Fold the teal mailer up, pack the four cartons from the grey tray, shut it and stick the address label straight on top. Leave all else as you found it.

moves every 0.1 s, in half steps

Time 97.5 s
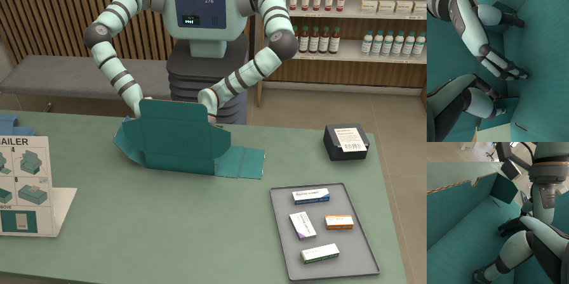C543 R459741497501600495596498473081t516493603i518590604m503583607e396655546 L480738482530586459580501560000t510467604i517458605m503458605e546656520

R496390487487508507500t497497501m500505499
R495386480475514512500m500507498
R497388467465520516500m499511497
R492410450465520516500t499499500m498513497 L504516502501500499500
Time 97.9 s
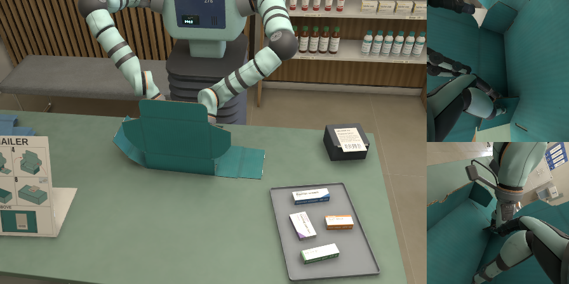C543 R457718492492597478593499464081t514490604i518588604m504587606e402625546 L480738482529587459580501560000t510467604i517458605m503458605e546656520

R483440434474514513500i500501500m500504499
R482466427484508509500m500500501
R480482426488504505500m500499500
R479488433491504502500m498499500 L500518500
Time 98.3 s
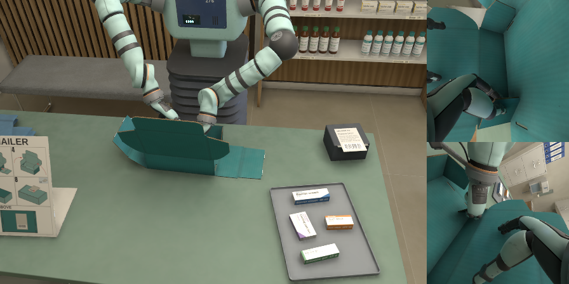C543 R453709477484592465590500457081t513489603i518589604m506590605e409620546 L480737482530586459580501560000t510467604i517458605m503458605e546656520

R478486444496506501500
R480482478504516496500
R476476527515532486500m497500501
R471472560522542480500m497500501
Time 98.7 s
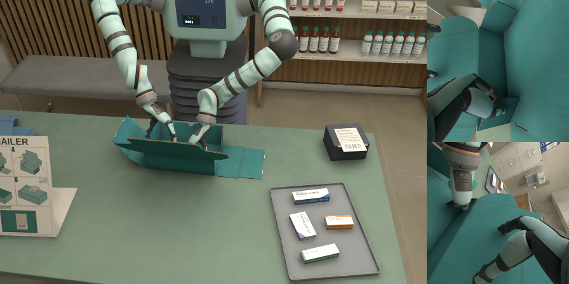C543 R449706472483593468586499450081t513489603i518589604m505590605e407618547 L480738482530586459580501560000t510467604i517458605m503458605e546656520

R469470572526546478500
R464474574526548478500m498499500
R457480575524550478500
R458486566516544482500m501500500e483454535
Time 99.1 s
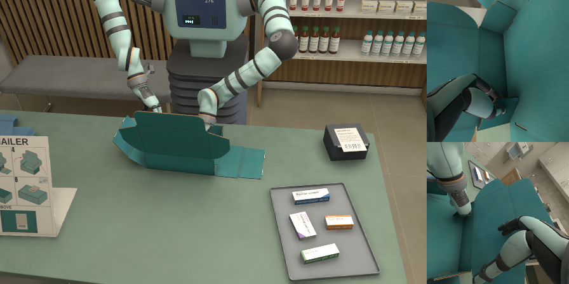C543 R441700490494599492560497420081t513489603i518589604m502589606e407603555 L480738482530586459580501560000t510467604i517458605m503458605e546656520

R464494549510532491500e472476526 L503516500
R466502537506524495500e472488520
R468506533504522496500e472494517
R470504530504522496500e470496517
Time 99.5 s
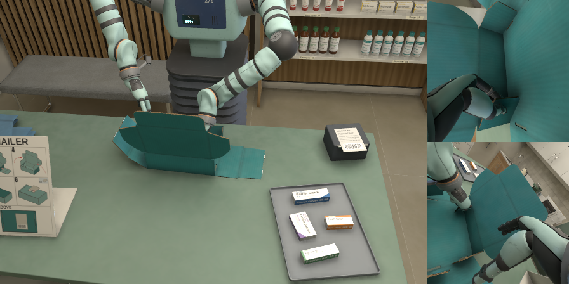C543 R433699500499600497541497409081t513489603i518589604m503590606e400599560 L480738482530586459580501560000t510467604i517458605m503458605e546656520

R459504541503530492500
R439508561503544489500e422508542
R425510575503552489500e399522558
R420512579502554487500e388538570
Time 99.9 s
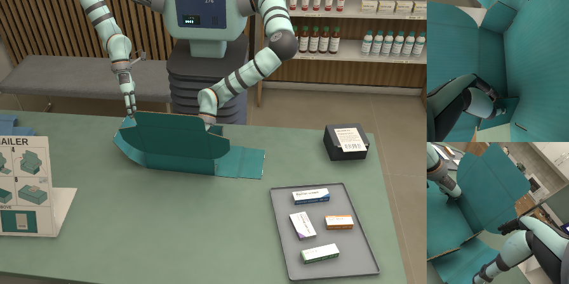C543 R421701512506600498511497401081t513489603i518589604m503590606e383601569 L480738482530586459580501560000t510467604i517458605m503458605e546656520

R422516577503554486500e389554580
R426524573505552487500e400566584
R444538554503540492500e428572561
R473556527502520496500e460572518
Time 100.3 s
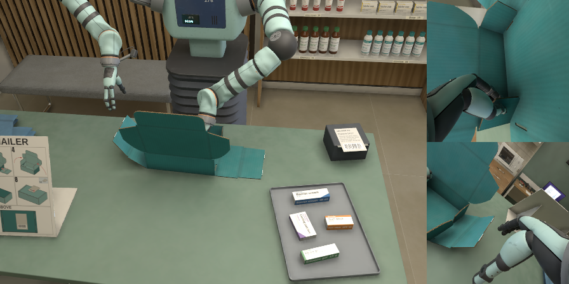C543 R406707527515599495474499403081t513489603i518589604m503590606e361615586 L480738482530586459580501560000t510467604i517458605m503458605e546656520

R493550507e480552494
R500522497e493524495
hold
hold
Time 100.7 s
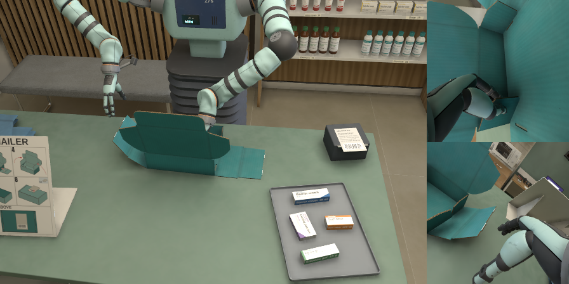C543 R405714528515599496472500404081t513489603i518589604m503590606e359622585 L480738482530586459580501560000t510467604i517458605m503458605e546656520

R503496500
R501504499
R503532497497500494500e489538497
R503562497496500487500e483568496
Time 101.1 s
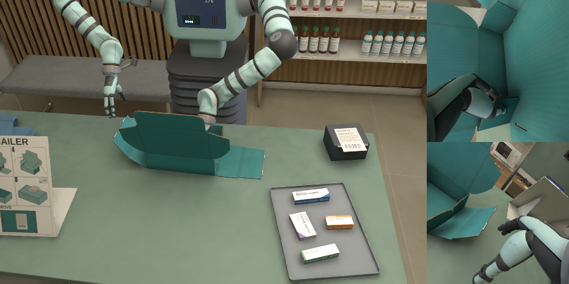C543 R405715528516599495472500404081t513489603i518589604m503590606e358626585 L480738482530586459580501560000t510467604i517458605m503458605e546656520

R500580497495500483500e486572491
R507584496492500480500
R527562494494500481500
R548540493495500483500
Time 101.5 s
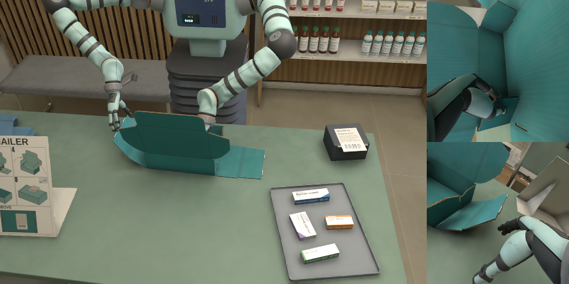C543 R407732528528596492472500404081t513489603i518589604m503590606e356641582 L480738482530586459580501560000t510467604i517458605m503458605e546656521

R558522490495500483500
R560512488496500487500e509550483
R558494490497502494500e515530475
R556478490499504501500
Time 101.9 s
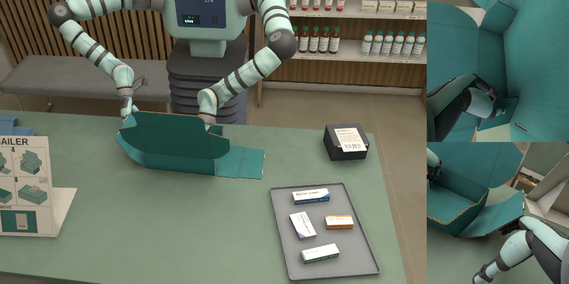C543 R421736525538592489471500404081t513489603i518589604m503590606e359650577 L480738482530586459580501560000t510467604i517458605m503458605e546656520

R556470487501506507500
R557472485502508511500
R555482480494518517500e543534447
R549492474485526516500e544568457
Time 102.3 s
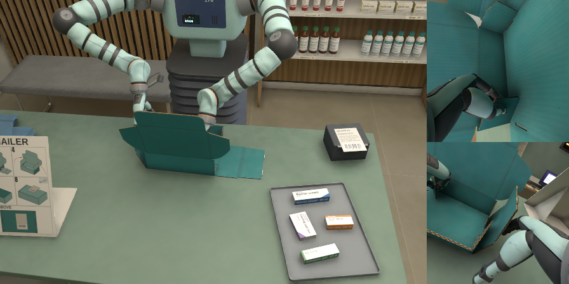C543 R432731522529594484463496407081t513489603i517589604m503590606e367653566 L480738482530586459580501560000t510467604i517458605m503458605e546656520

R534498469488520514500e535566473
R516498461493510510500e522544488
R505498458494502508500e513528496
R499496460494498508500i501501500e510516496
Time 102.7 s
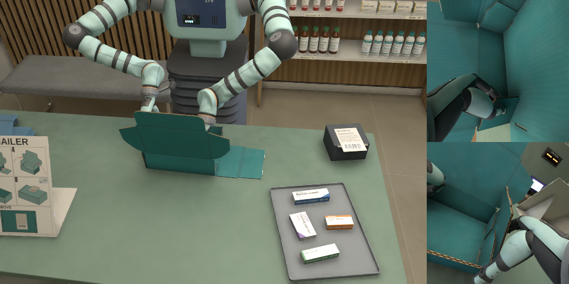C543 R436730514520595476455487412081t513488603i517589604m503590606e372663563 L480738482530586459580501560000t510467604i517458605m503458605e546656520

R502488476482492519500e510520496
R510482491469484528500t500502501e513538502
R519484497471472527500
R523490498479460525500
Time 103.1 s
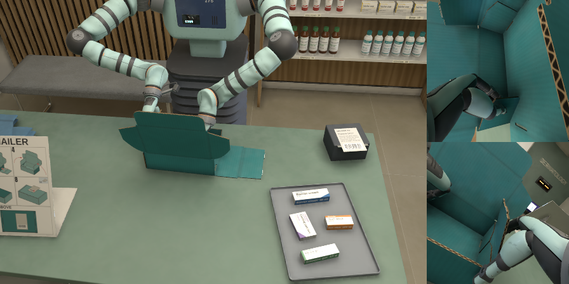C543 R437728510508593463466468412081t512488603i517589604m503590606e374668563 L480738482530586459580501560000t510467604i517458605m503458605e546656520

R526498498495452521500i503501500
R526506495508452517500t500503501e501446483
R517506495508470509500i504499501e503460486
R507504499t501502501i504498501m501499500
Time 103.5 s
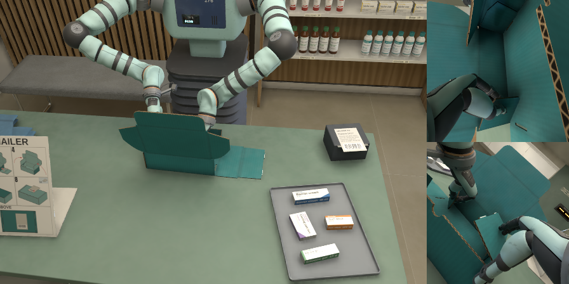C543 R441728510507592463501463407081t512489603i517591603m502591605e374660560 L480738482530586459580501560000t510467604i517458605m503458605e546656520

R503502500503496500500
Rt501503501i502497501
Rt501503501
R504504499i501496501m501498500
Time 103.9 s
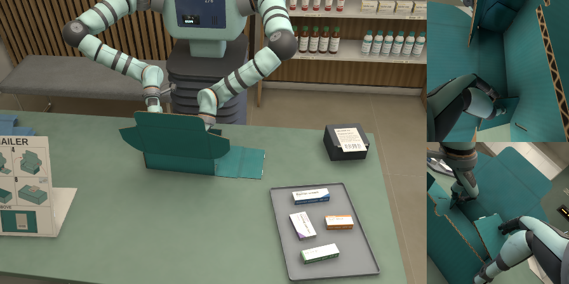C543 R441728510508593463503463407081t513489603i519591604m503591605e374659560 L480738482530586459580501560000t510467604i517458605m503458605e546656520

R510510496507502505500
R516516494512504508500i500496502
R514520492519502509500t501503501
R510524491526500514500i499499500
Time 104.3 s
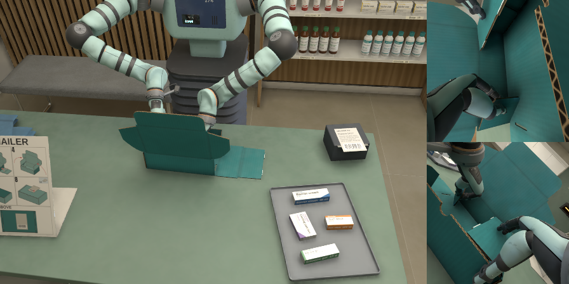C543 R443730509503595470503470405081t513489603i519587605m503592604e378659557 L480738482530586459580501560000t510467604i517458605m503458605e546656520

R506522489537502520500i499501500m501496501
R502516487544508524500i499502499m501495501e554454458
R498512489546516526500t500504501m500494501e563456459
R492510491541518527500i499501500m499494502e561468466
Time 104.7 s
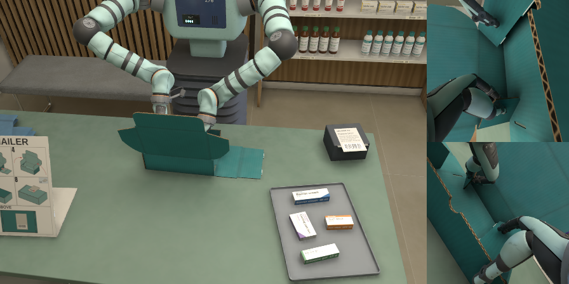C543 R444734508488599494501495400081t513489603i518588604m505591604e389652549 L480738482530586459580501560000t510467604i517458605m503458605e546656520

R487506501529498520500m498495502
R483502511515474511500t500505502m498495502
R477498516505458506500m498496501
R477498519501454501500m498496501
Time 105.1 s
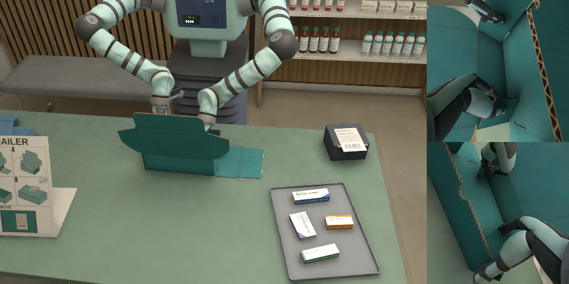C543 R440735510474596507514512402081t513492604i518589604m505589606e388649549 L480738482530586459580501560000t510467604i517458605m503458605e546656520

R485498514500472500500t499500500
Rt499499499m498496500
R499500501503500500500t499498499m498496500
R497500500503500500500t500498499m498496500
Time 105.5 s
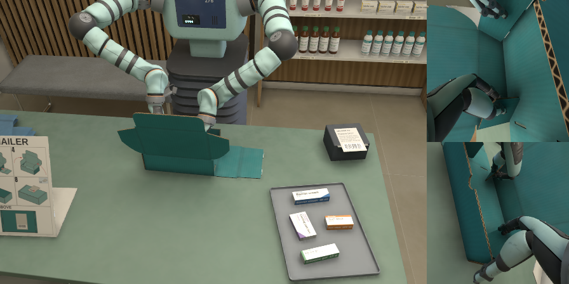C543 R439734511473596504527512404081t513492604i518589604m504589605e385648551 L480738482530586459580501560000t510467604i517458605m503458605e546656520

Rt500498500
Rm498497501
Rt500499500
hold
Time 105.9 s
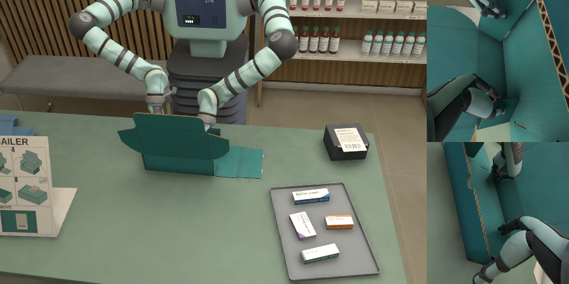C543 R439734511473596504528512405081t513489603i518589604m504589606e385648551 L480738482530586459580501560000t510467604i517458605m503458605e546656520

Rm498497500
R497500500500498500500i500496501m499496500
R487500498500480500500i500493501m500495499
R478500496501458501500i500493501m500495500
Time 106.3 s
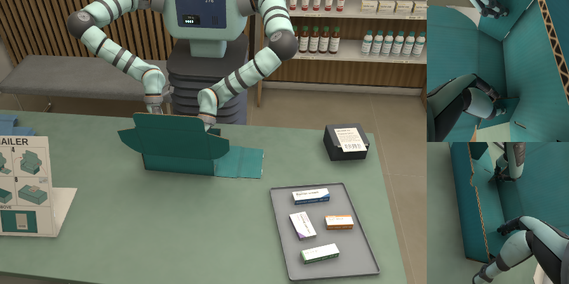C543 R438734511473596502534512407081t513489603i517585605m504588605e383648552 L480738482530586459580501560000t510467604i517458605m503458605e546656520

R473498495500446503500i500495500m500495500e474480519
R473498495500444503500i500495500m499494500e474472519
R473498495501444501500i500496500m499499500e480468516
R472498493501444501500i500495500e494460508
